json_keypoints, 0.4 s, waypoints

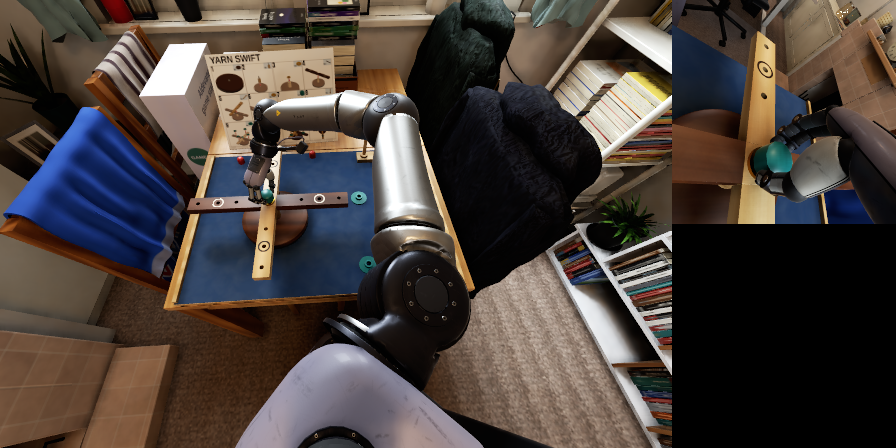R 489 -255 139, 0 0 -100, -15 99 0, 26, tips 13 19 104, 20 57 105, 5 57 105, -8 37 47. Base. Head -52 59. Camera 92 -55 666, 32 -40 -86, -78 -62 0
{"arm": {"points": [489.3, -254.8, 259.3, 492.1, -277.4, 139.3, 485.4, -232.4, 139.3], "thumb": [13.0, 19.0, 104.3], "index": [20.4, 56.9, 104.8], "middle": [4.8, 57.4, 105.2], "ring": [-8.2, 36.5, 46.5]}, "base": [0.0, 0.0, 0.000], "head": [-0.902, 1.033]}

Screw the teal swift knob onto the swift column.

{"arm": {"points": [490.5, -255.4, 259.6, 488.7, -270.6, 139.6, 491.2, -239.8, 139.6], "thumb": [14.8, 33.1, 101.0], "index": [19.2, 50.3, 103.1], "middle": [4.6, 50.0, 102.9], "ring": [-8.2, 36.6, 46.5]}, "base": [0.0, -0.1, 0.000], "head": [-0.902, 1.031]}
